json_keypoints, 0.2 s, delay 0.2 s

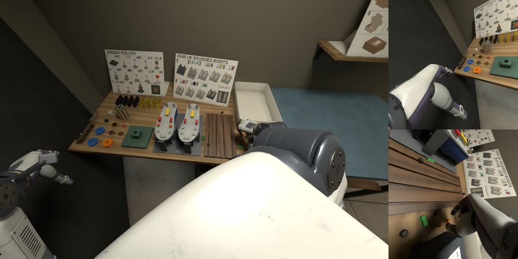R 240 -516 64, 1 -32 -95, 100 5 0, 13, tips 15 27 125, 16 66 126, 6 44 74, -10 40 67, -21 39 59. L 497 198 253, 18 -9 -98, -98 -8 -18, 96, tips 15 12 123, 21 -106 124, 4 -106 125, -13 -107 122, -28 -104 102. Base. Head -40 54. Camera 106 -46 672, 45 -37 -81, -64 -77 0
{"right": {"points": [238.3, -478.1, 177.8, 223.4, -516.9, 64.0, 256.4, -515.3, 64.0], "thumb": [15.3, 26.8, 124.7], "index": [15.6, 66.1, 125.5], "middle": [6.3, 43.5, 74.0], "ring": [-9.8, 40.2, 66.6], "little": [-21.1, 39.0, 59.3]}, "left": {"points": [474.6, 209.1, 370.2, 439.8, 192.9, 242.6, 553.6, 202.7, 263.0], "thumb": [15.1, 12.0, 123.1], "index": [21.1, -105.7, 124.2], "middle": [4.0, -106.2, 125.3], "ring": [-12.5, -106.9, 121.5], "little": [-28.1, -104.4, 102.2]}, "base": [0.0, 0.0, 0.000], "head": [-0.689, 0.948]}

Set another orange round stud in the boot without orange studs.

{"right": {"points": [229.5, -487.1, 157.1, 213.2, -527.9, 44.2, 246.1, -527.9, 44.2], "thumb": [15.3, 27.0, 124.7], "index": [15.4, 66.5, 125.6], "middle": [6.3, 43.6, 73.7], "ring": [-9.9, 41.0, 66.1], "little": [-20.9, 39.0, 59.3]}, "left": {"points": [474.6, 208.7, 370.4, 439.8, 192.6, 242.7, 553.6, 202.4, 263.2]}, "base": [0.0, 0.1, 0.000]}
